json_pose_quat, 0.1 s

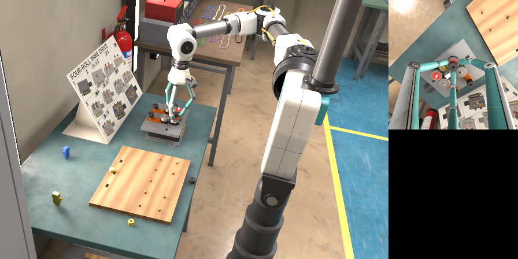R 418 -314 120, 0 1 -100, 89 46 0, 31, tips 0 -22 199, 20 11 199, -19 11 200. Camera 86 879 918, 17 -80 -57, -95 -29 12
{"arm": {"position": [0.418, -0.314, 0.120], "rotation": [0.003, -0.519, -0.855, -0.003], "gripper": 0.031, "thumb": [0.000, -0.022, 0.199], "index": [0.020, 0.011, 0.199], "middle": [-0.019, 0.011, 0.200]}}

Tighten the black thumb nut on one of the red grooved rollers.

{"arm": {"position": [0.419, -0.314, 0.123], "rotation": [0.003, -0.520, -0.854, -0.002], "gripper": 0.022, "thumb": [0.000, -0.018, 0.199], "index": [0.016, 0.009, 0.199], "middle": [-0.014, 0.008, 0.199]}}
